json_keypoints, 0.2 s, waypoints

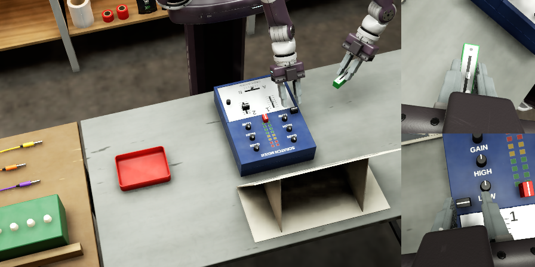R 482 80 128, 57 1 -82, 0 -100 -1, 36. L 441 273 150, 28 -50 -82, -87 -49 1, 21. Base. Camera 1487 -417 1492, -57 11 -81, 25 97 -4
{"right": {"points": [413.6, 79.5, 226.7, 481.8, 108.3, 128.1, 481.9, 52.2, 127.8]}, "left": {"points": [407.6, 333.7, 248.0, 423.4, 263.2, 150.1, 458.7, 283.3, 149.7]}, "base": [0.0, 0.0, 0.000]}

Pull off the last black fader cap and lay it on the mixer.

{"right": {"points": [394.4, 40.4, 234.1, 462.5, 69.0, 135.4, 462.5, 12.8, 135.1]}, "left": {"points": [407.3, 333.0, 248.4, 432.2, 267.7, 150.4, 449.5, 277.6, 150.2]}, "base": [-0.1, 0.2, 0.000]}
